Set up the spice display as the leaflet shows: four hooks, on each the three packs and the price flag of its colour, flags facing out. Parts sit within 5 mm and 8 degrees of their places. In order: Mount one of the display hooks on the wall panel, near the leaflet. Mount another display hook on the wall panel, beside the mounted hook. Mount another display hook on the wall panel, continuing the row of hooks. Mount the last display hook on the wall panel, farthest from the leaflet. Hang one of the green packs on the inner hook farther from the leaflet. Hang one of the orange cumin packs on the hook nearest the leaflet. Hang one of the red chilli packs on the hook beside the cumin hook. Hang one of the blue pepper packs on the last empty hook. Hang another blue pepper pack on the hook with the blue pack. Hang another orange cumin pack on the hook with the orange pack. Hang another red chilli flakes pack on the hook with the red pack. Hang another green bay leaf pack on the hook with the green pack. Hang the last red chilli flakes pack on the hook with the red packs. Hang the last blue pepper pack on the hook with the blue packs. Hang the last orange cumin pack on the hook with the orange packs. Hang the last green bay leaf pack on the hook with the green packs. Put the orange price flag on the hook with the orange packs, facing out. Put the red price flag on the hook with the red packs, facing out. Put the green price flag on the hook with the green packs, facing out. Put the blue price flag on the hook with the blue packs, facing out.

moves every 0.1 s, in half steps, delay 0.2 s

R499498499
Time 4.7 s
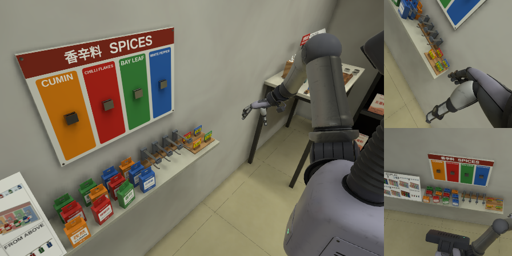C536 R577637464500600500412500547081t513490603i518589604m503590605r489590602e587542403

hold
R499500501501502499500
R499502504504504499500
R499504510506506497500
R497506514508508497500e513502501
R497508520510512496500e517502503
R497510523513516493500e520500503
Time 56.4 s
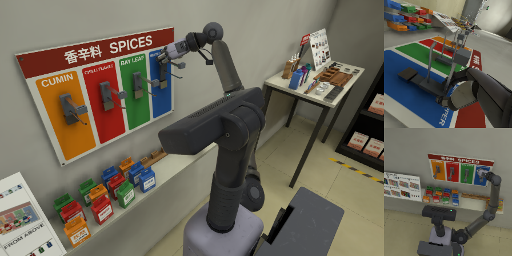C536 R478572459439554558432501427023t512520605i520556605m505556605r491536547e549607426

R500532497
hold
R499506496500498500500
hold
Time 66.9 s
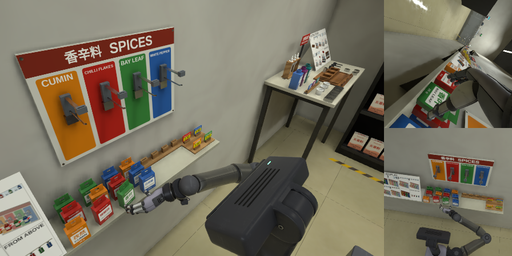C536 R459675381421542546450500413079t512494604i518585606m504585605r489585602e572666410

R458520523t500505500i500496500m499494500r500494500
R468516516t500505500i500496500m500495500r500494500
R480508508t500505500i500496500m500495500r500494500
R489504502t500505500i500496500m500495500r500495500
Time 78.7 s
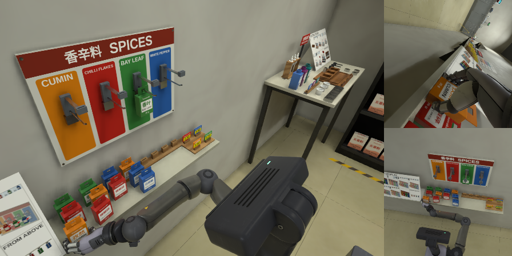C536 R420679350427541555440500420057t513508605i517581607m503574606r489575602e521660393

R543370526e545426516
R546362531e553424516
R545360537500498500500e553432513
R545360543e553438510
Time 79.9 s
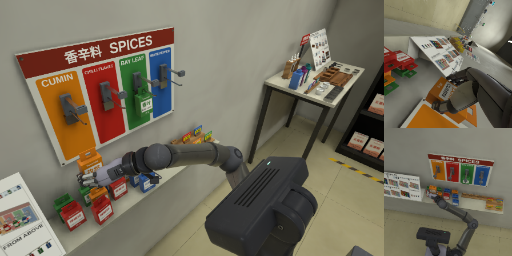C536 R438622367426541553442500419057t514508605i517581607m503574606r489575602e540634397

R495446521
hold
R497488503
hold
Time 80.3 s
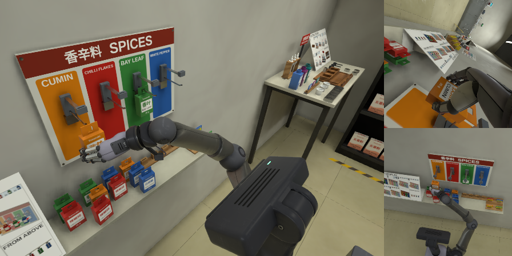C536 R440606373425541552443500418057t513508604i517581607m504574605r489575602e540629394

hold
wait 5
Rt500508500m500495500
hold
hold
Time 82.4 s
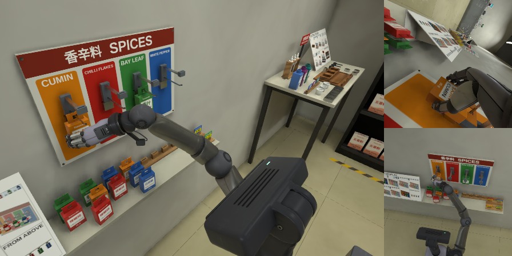C536 R424607387424541551444501417057t513509605i517581607m503575606r489575602e528631387

hold
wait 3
R500500497t499503500m500497500
Rt499500500m500499500r500499500
R500502497t500499500i500502500m500502500r500502500
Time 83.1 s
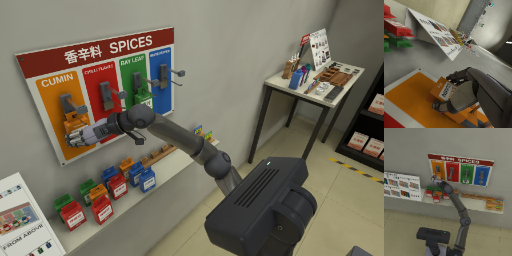C536 R424607388424541551444501417057t513509605i517581607m503575606r489575602e527631387

R504504493t500498500i500503499m500503500r500503500
R518506481t500497500m500504500r500505500
R534514466t500489500i500503499m500508500r500509500
R546538452t500487500i500506499m500508500r500508500e546518544
R550570445i500507498r500506500e556530554
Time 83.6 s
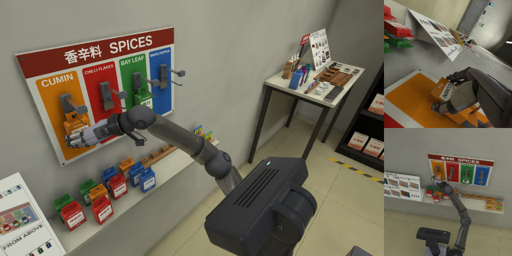C536 R424608387424540551444501417061t513506605i517581607m503578606r489578602e528632388

R547602445499500499500i500506498e557542556
R544620445e555546553
R543632444499500499500i500499500e551548546
R545634442e545548540
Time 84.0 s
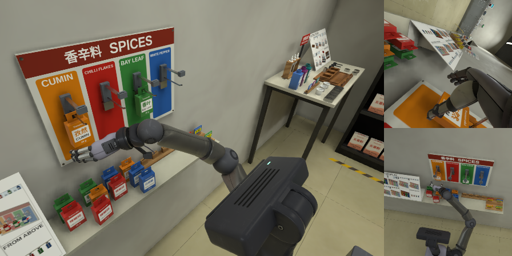C536 R431617380425540552444501417081t513493604i517587605m503585606r489586602e536635395

R545636442e538548533
R545636442499500499500e527550526
R542638445e523556525
R536638448e511564520
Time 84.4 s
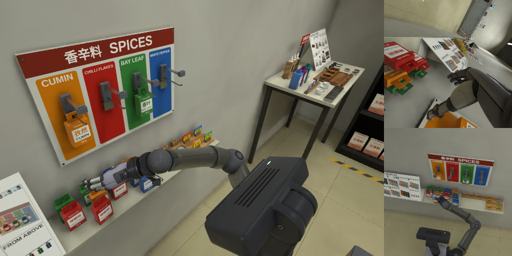C536 R438637372425540552443501418080t513493604i517586605m503586606r489586602e544643402

R528634457
R518628467500500500500
R499606484
R486580499
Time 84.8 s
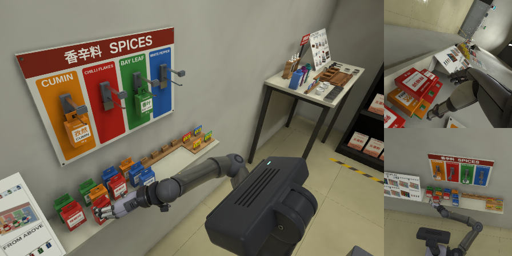C536 R444659364425541552443501418080t513493604i517586605m503586606r489586602e546652406

R483548505500500500500
hold
R496510501
hold
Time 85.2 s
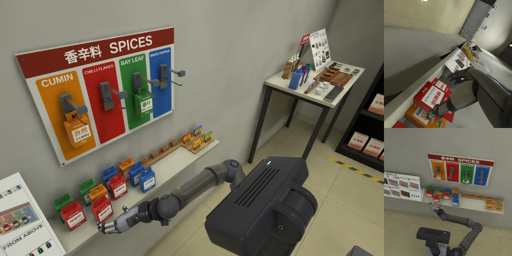C536 R443674363425541552443500418080t513493604i517586605m503586606r489586602e545660407

hold
hold
R484506509t500505500i500494500m500497499r500496500
R468514521m500496499r500495500
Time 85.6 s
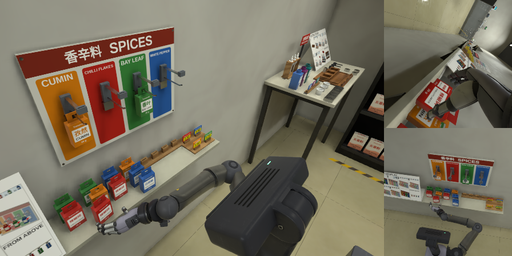C536 R443675363425541552443500418080t513493604i517586605m503586606r489586602e545661407

R456520530499500499500t500505500i500495500m500495500
R454522529t500504500i500494500m500494500r500495500
R461520525t500505500i500494500m500494500r500495500
R470516520i501494500m500495500r500495500
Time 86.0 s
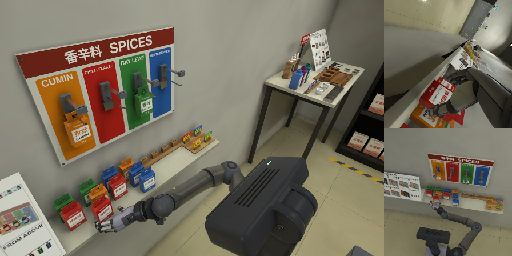C536 R438677367425542552443500418069t513499605i517579605m503581605r489582602e544661406

R480510513t500505500i501494500m500495500r500495500
Rt500505500i500494500m500495500r500495500
Ri500494500m500495500r500495500
Rt500499500i500499500m500495500r500495500
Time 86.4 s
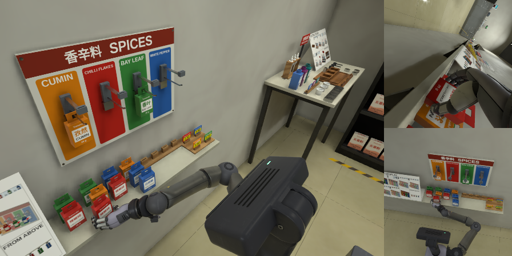C536 R433680370426542552443500418057t513503605i518572605m503574605r489575602e542662405

Rt500501500m501500500r500494500
Rt500507500i500497500r500495500
Rt500512500i500495500m500499500r500499500
hold
Rt501511500i500495500m500497500
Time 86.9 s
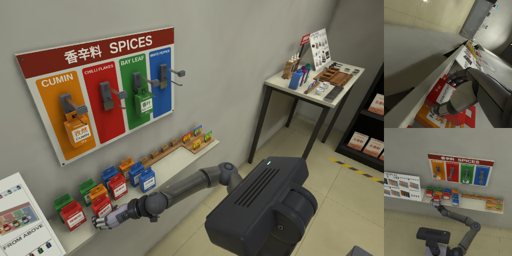C536 R433680370426542552443500418055t512503604i518570605m504572605r489570602e541662405

Rt501510500
R501494499i500494500
R506474497e504496502
R514448501501502501500e510478502
R527412508501504501500e523456504
R537386520500506500500
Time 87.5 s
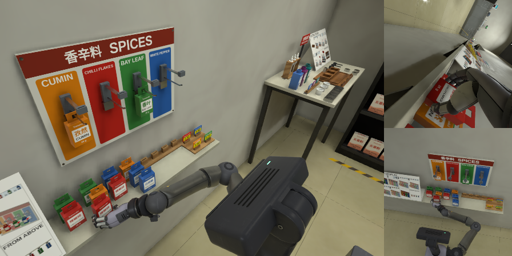C536 R433678370426542552443500418054t513504604i518570605m504571605r489571602e541662405

R547368530500508500500
R552362539500508500500
R556362543500508500500e557438499
R559362546500508500500e555446498
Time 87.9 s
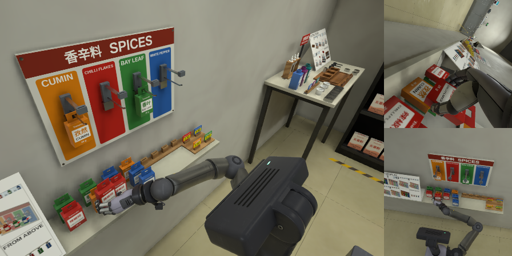C536 R439661374427542555440500420054t513504604i518570605m504571605r489571602e546654406

R561364548500508500500e551454496
R561364548500508500500e548456493
R561364548500508500500e540458490
R558364545500508500500e532458487
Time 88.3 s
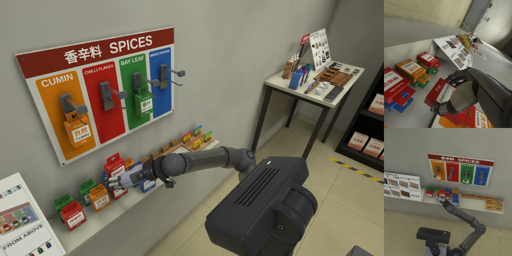C536 R448640381430542558436500423054t513504604i518570605m504571605r489571602e555644406

R555364544500508500500e520458484
R547370541500508500500e509456481
R528388536e495462480
R507412531
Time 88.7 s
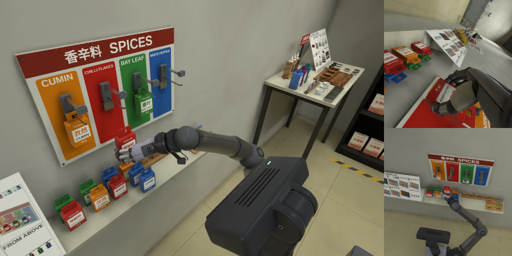C536 R457619389432542561433500426054t513504604i518570605m504571605r489571602e560637404

R496446520
R494470511
hold
R499494499
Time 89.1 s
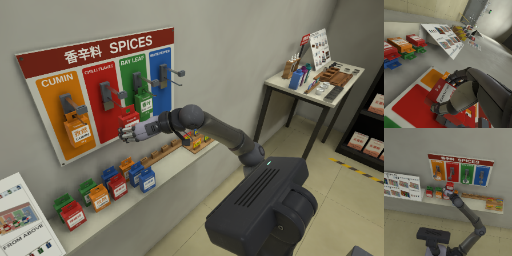C536 R459606394434542562432500427054t513504604i518570605m504571605r489571602e559632401

hold
hold
R491500503506498503500
R484504509507496504500
R469508523507494504500
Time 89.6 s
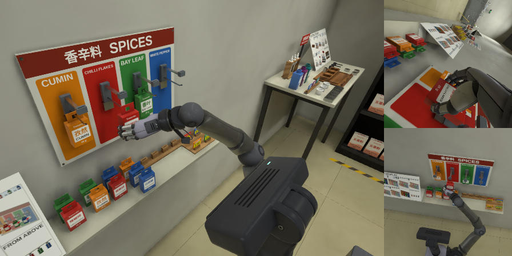C536 R459605395433542562432500427054t513504604i518570605m504571605r489571602e558631400

R456512535t499510500r501499500
R442510549
R434508558e444508492
R437504556
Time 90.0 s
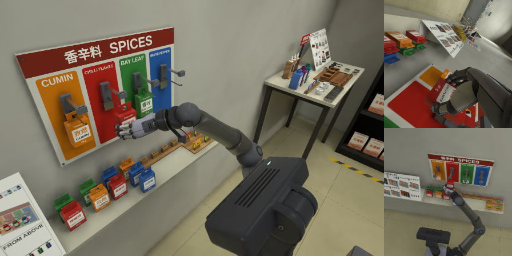C536 R455606398431538561434501425054t513504604i518570605m504571605r489571602e556632401

R446506548
R465504530
hold
hold
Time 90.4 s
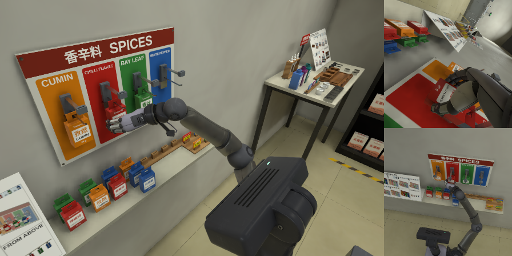C536 R446607407431538561434501425054t512504604i518570605m504571605r490571602e548633399

hold
hold
Rt500508500i500496500m500499500r500499500
R499500496t500503500i500499500
